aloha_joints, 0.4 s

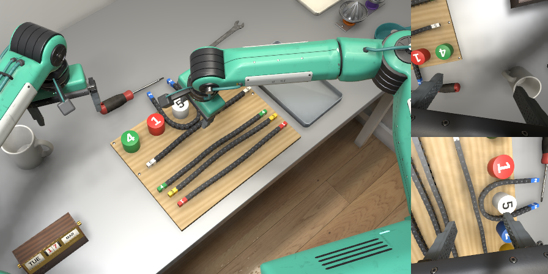R joints 100 17 -99 92 -90 77 -36, 619 18 124, 19 7 -98, 91 37 21, 72. L joints 107 47 -94 89 101 -98 43, 633 294 226, 0 0 -100, 0 100 0, 110. Torso joints 541. Camera 58 186 1045, 46 -16 -87, -31 -95 1
[1.860, 0.817, -1.642, 1.562, 1.766, -1.710, 0.752, 1.00, 1.748, 0.293, -1.723, 1.607, -1.579, 1.342, -0.633, 0.66, 0.541]

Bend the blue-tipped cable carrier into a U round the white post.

[1.861, 0.816, -1.642, 1.559, 1.767, -1.712, 0.750, 1.00, 1.828, 0.319, -1.687, 1.744, -1.520, 1.394, -0.530, 0.82, 0.539]
